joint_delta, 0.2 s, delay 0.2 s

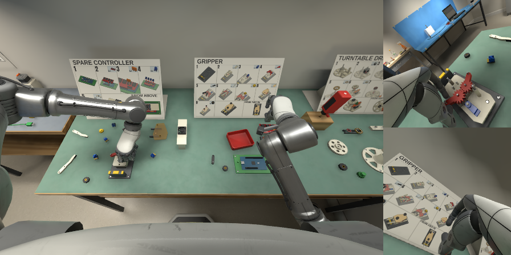R joints -1 23 -17 134 -16 -69 38, 550 -306 1042, 49 -9 -87, 85 -15 50, 7, tips 17 34 122, 18 68 124, 7 47 80, -11 43 71. L joints 64 54 -91 114 99 -90 -129, 423 268 891, -3 2 -100, 94 -35 -4, 7, tips 17 -34 122, 19 -67 124, 7 -47 74, -11 -45 66. Torso joints 843. Base. Head 0 55. Camera 127 0 1531, 57 0 -82, 0 -100 0

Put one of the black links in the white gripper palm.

R500500500500500500500499t501501500i500500500m500500499r500500500 L498510499512497502502501t500500500i499500500m499500506r500501505 B500500500 E501500
